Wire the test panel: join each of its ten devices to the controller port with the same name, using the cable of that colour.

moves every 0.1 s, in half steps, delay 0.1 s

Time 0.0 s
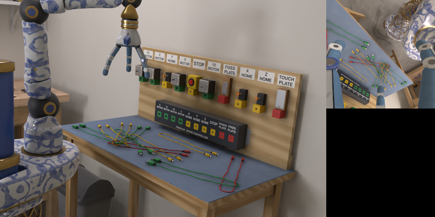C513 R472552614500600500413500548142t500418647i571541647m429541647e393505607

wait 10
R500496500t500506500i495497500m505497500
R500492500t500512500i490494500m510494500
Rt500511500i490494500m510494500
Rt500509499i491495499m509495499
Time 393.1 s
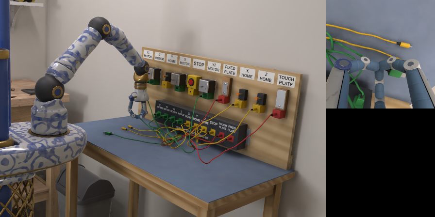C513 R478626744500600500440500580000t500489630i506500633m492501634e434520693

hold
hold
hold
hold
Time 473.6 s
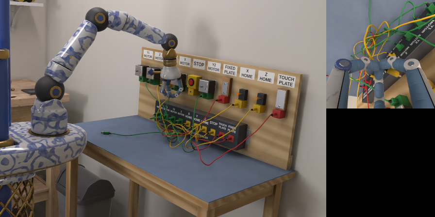C513 R516591713512599512568483571000t500489631i507500634m494499634e435511677

hold
Ri490498494m510499494
hold
R501500502
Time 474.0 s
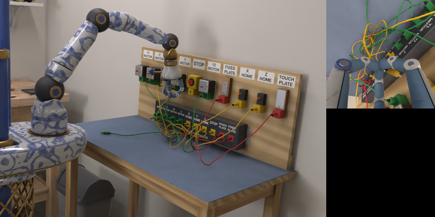C513 R516591714512598513568482571001t500489632i507500635m493500635e435512677

R512500512
R526500524
R538500535500502500500
R542500538500504500500
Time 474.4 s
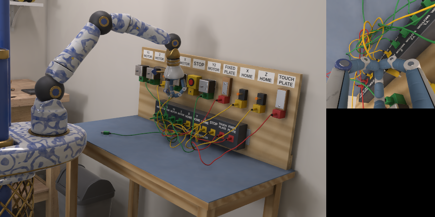C513 R519591716512598513568482571001t500489632i507500635m493500635e438514679

R536500532500504500500m510498494
R525500522500506500500t500502499i489497493m511498493
R512500512i490498494
Rm510498494
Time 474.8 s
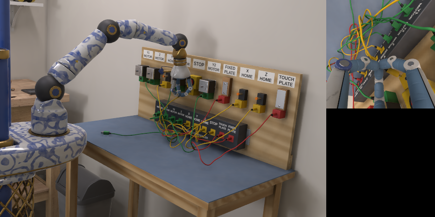C513 R527591723512599512571483568001t500489632i507500635m493500635e445522684

R500498500501500497500
hold
hold
hold
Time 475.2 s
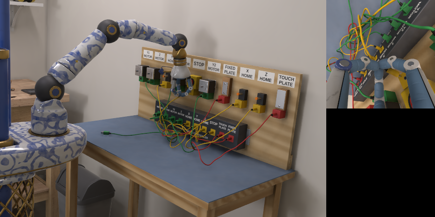C513 R527591723513598512571482568001t500489632i507500635m493500635e445522684

R504498502
R506498506
R507498507
R507498507
R506500506
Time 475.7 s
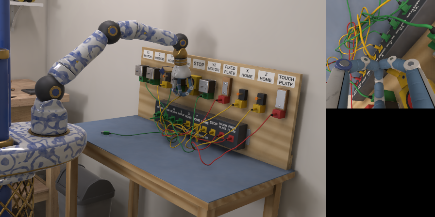C513 R528591724513598512571482568001t500489632i507500635m493500635e446523684

R507504503
R506502501
R506502501
R504502502
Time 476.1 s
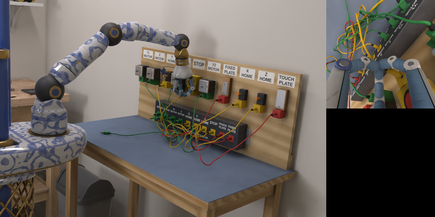C513 R530591725513598512571482568001t500489632i507500635m493500635e447525685

R505500504502498499500
R503494505505494497500
R502492503509490492500
R499490503512488488500i489498493m512498493
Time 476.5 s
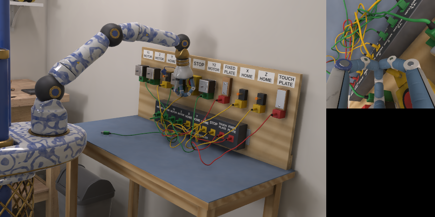C513 R530591726514598514570481569001t500489632i507500635m493499635e448525685

R500488504512488488500t500504498i488498492m513498492
R500488504513488490500t500505497i487497491m513497491
R502490503511490491500i486497490m514497490
R502492503507494493500t500506496i485496489m515497489
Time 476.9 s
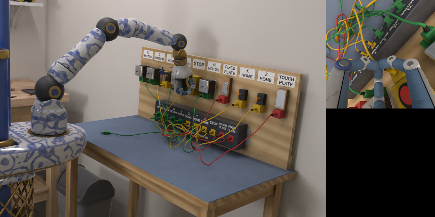C513 R530589726520595523562470573001t500488632i507499635m494498635e444519680

hold
hold
R502500503
Rt500509494i482495486m518495486
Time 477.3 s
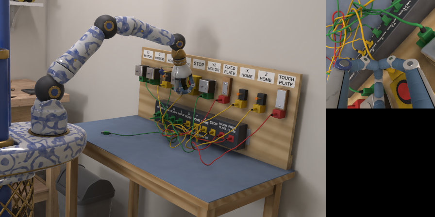C513 R530588727522594527559466573001t500488632i507499635m494498635e443518679

R504500507t500516488i474490474m527490474
R508500509t500523480i467486458m533486458
R511502510t500523479m533487457
R512502512m533487458
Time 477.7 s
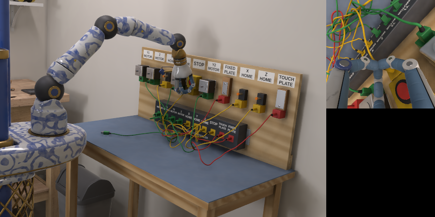C513 R531588727522594527559465573000t500489632i506498634m494497634e443518679

R513504513t500523479i467487459
R514506515
R516506518t500524478
R518504522
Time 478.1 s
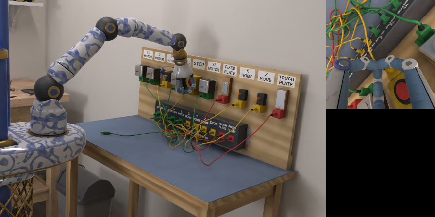C513 R532588728522594527559466573002t500488633i506496634m494496634e445520680

R518502522
R522500520
R523502519
R523504519
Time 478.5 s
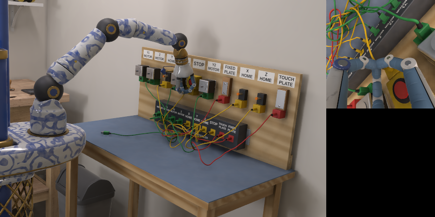C513 R532587728521594526559466573005t500486633i507494633m494494634e446521681

R522506520
R520508521m533491459
R514508515
R508506509
R503506505
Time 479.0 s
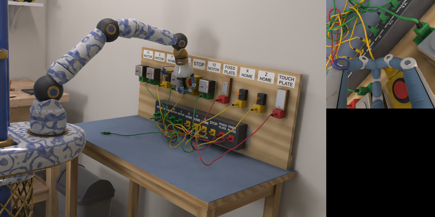C513 R532587729522594526559466573006t500485633i507493633m494493633e446521681

R499506503
R501504502
hold
Rm533489458
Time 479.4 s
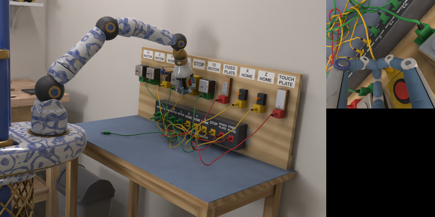C513 R532588728522594527559465573003t500487633i507495633m494495634e444519680

Rt500526477
R500502504
R493502497
R486502490i466489459
R488502491m533488457
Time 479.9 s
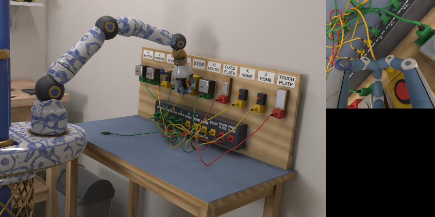C513 R531588728522594527559465573001t500489633i506496634m494497635e444518679

Rt500522479i468488462m532488461
Rt500524476i466487457m534486456
hold
Rt500524478i466487458m533486457
Rt500518484i473491470m526489469
Rt500505494i492499489m508499488
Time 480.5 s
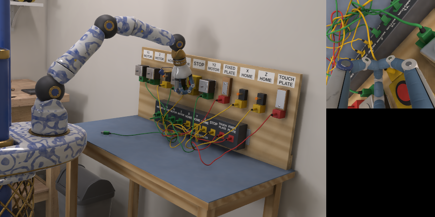C513 R530588727522594527559465573000t500490633i506498635m494498635e442517679

Rt500494499i507507497m493508496
R497498495t500493500i509509498m491509497
Ri509509500m491509499
Ri505506502m495505502
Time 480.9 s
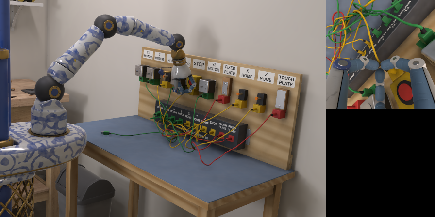C513 R530588726522594527559465573011t500485632i512505631m488506631e442517679

Ri501502501
Rm501500501
Rm501499500
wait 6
R490492492
R480484482
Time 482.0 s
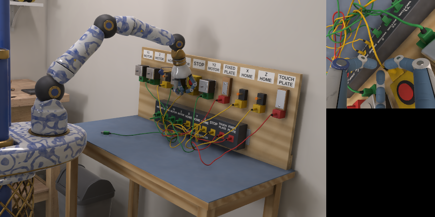C513 R530588726522594527559465573017t500483633i514508632m486508633e442517678

R467476469
R456474459
R446478451498510501500
R439482446496520505500
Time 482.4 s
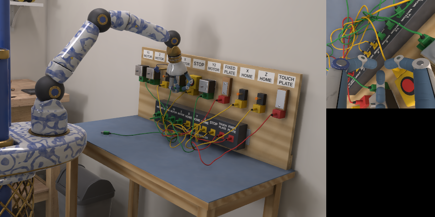C513 R523584721522594527559465573017t500483633i514508632m486508633e435510674

R435492451494532506500
R431504456494542506500
R426520471494550509500
R423532486494558509500
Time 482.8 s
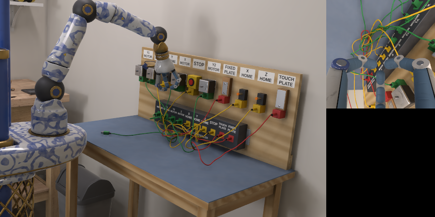C513 R509582710525595520574468559017t500483633i514508632m486508633e421502667

R427542500495562510500
R429546511495564510500
R431550514496568512500
R432550516498570513500
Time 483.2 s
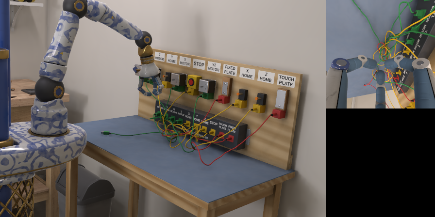C513 R493591709524597506595476522017t500483633i514508632m486508633e413500668

R432550516501572513500
R434550515503572512500
R434552515503570512500
R434552515505570511500e488510533
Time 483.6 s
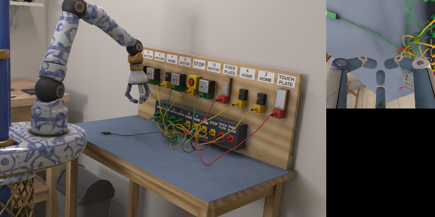C513 R479602712515599496594484471017t500483633i514508632m486508633e411501673

R435550517506568510500
R434552515507564507500
R437550513507558507500
R442548512509554506500
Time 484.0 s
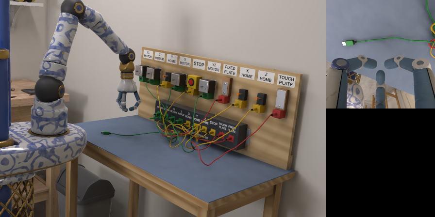C513 R464614715505600495569493428017t500483633i514508632m486508633e409503679

R451542512508548505500
R458536507507540503500
R466530507504524502500
R475522506503510501500
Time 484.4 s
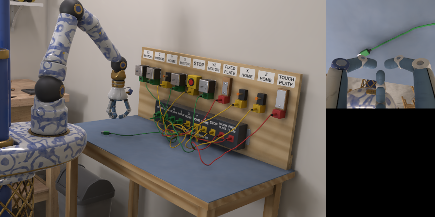C513 R454622718501600498542498409017t500483633i514508632m486508633e407504683

R488512503
R496502500
hold
hold
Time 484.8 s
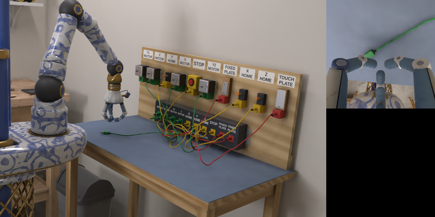C513 R449626719500600500535500406017t500483633i514508632m486508633e406505684

R501510502
R502522503500502500500
R501534506
R501540506
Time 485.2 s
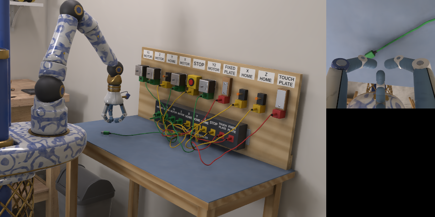C513 R450628719500600500534500406017t500483633i514508632m486508633e407506686

R501546506
R501548506
R500544504
R501536502
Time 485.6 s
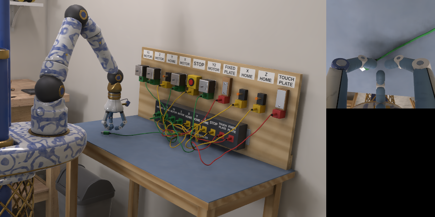C513 R450638721500600500534500406017t500483633i514508632m486508633e410510693

R501526502
R500518500
R500510500
Ri501500502
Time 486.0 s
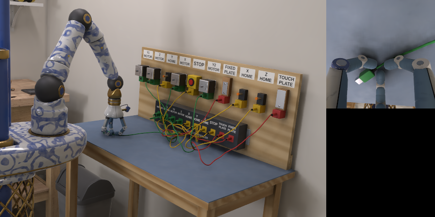C513 R450644721500600500534500406017t500483633i514508631m486508633e413514696

Ri501500503
hold
Rt500502500i503501503m502499500
Rt500505500m504498500
hold
Rt500504500m504498500
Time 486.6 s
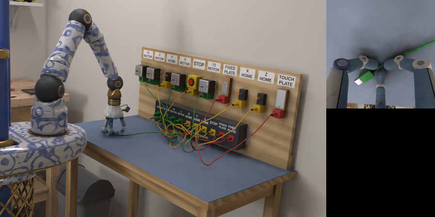C513 R450644721501600500534500406013t500487632i514508630m488507632e413514696

Rt500504500m504498500
Rt500504500m504498500
Rt500504500i502501502m504497500
Rt500501499i501500501m501499499
